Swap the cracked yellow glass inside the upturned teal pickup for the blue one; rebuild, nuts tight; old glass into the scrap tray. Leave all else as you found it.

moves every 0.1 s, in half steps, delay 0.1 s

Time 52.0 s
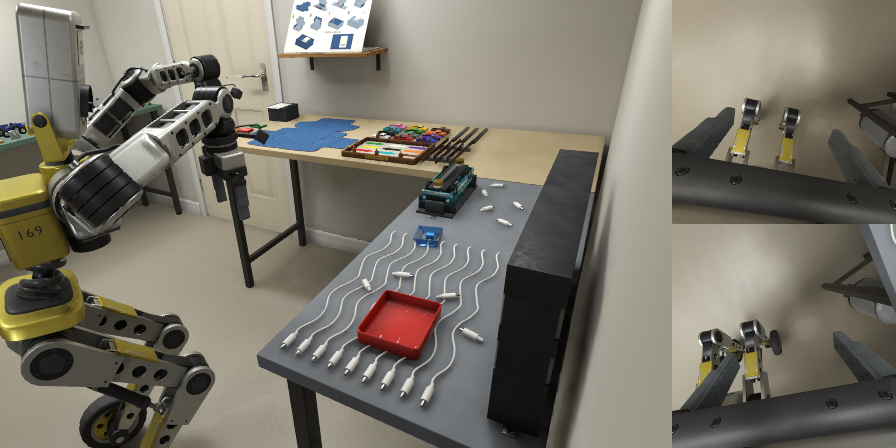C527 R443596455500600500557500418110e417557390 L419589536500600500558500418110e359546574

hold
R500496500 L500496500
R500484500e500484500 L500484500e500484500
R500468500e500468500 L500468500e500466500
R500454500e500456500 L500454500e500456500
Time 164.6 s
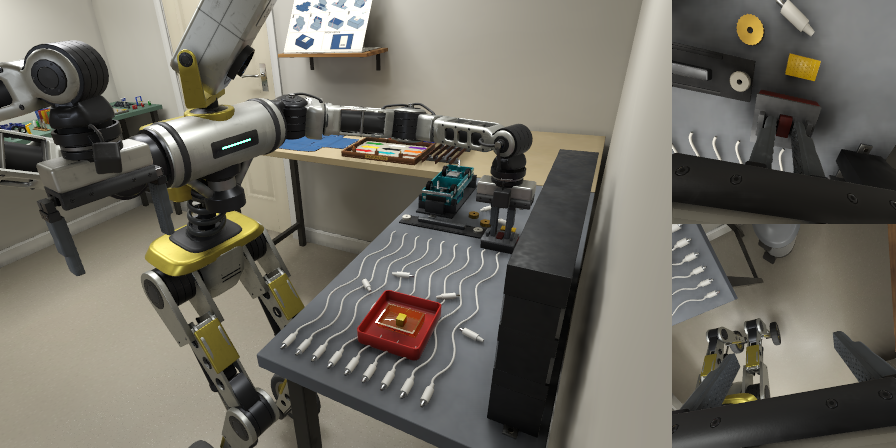C527 R431571369500600500436500423110e361532377 L589627463500600500585500447019e546574520

hold
L500502500500500500481
hold
hold
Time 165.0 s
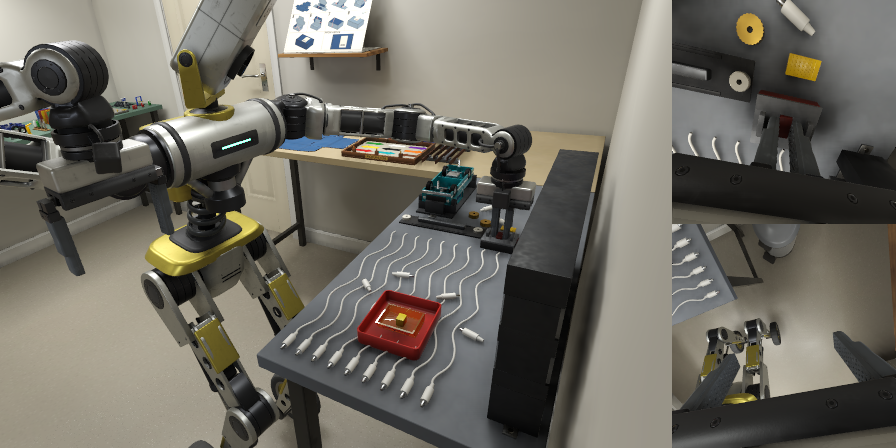C527 R431571369500600500436500423110e361532377 L589627463500600500585500447013e546574520

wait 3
L500492500
L500478504
L496456514
L493444530
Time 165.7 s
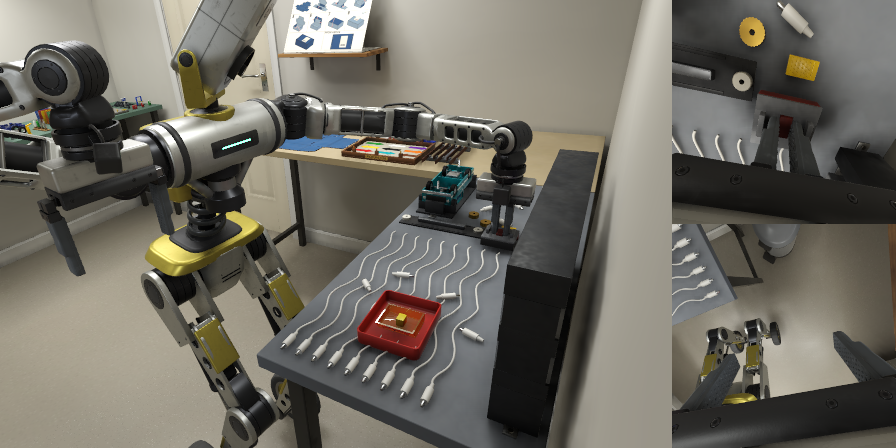C527 R431571369500600500436500423110e361532377 L588622464500600500585500447013e546573522

L487448556
L482458580
L478464595
L475466601
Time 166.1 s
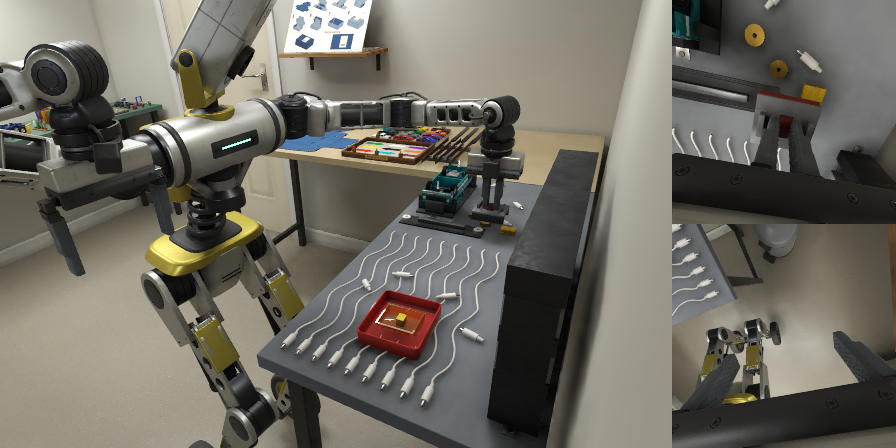C527 R431571369500600500437500423110e361532377 L585612480501600500585499447013e543569538

L475468603
L475468605500498502500
L475468605
L475472603
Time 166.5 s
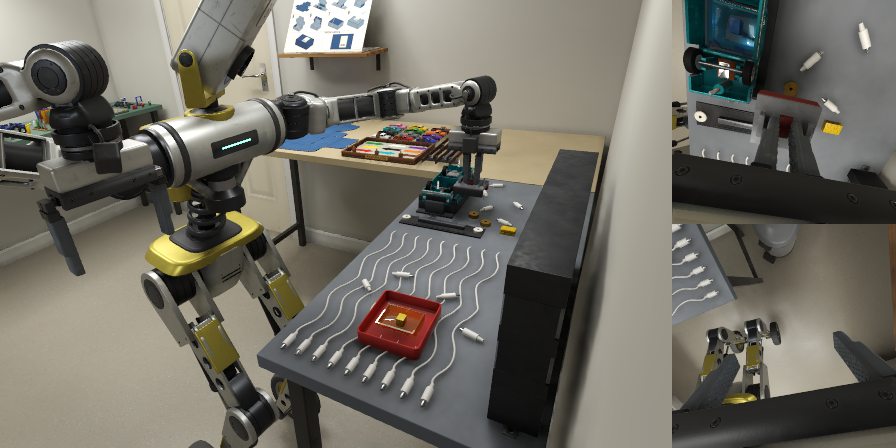C527 R431571369500600500436500423110e361532377 L579605502500600500585500448013e535566557

L477482603
L476496599
L480514581
L485526558
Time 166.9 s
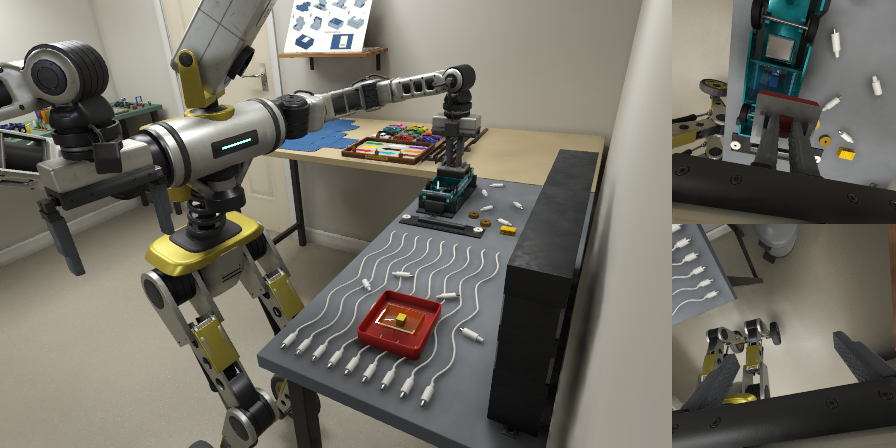C527 R431571369500600500436500423110e361532377 L574604523500600500585500448013e523562571

L493530532
L498526512
L500516502
hold
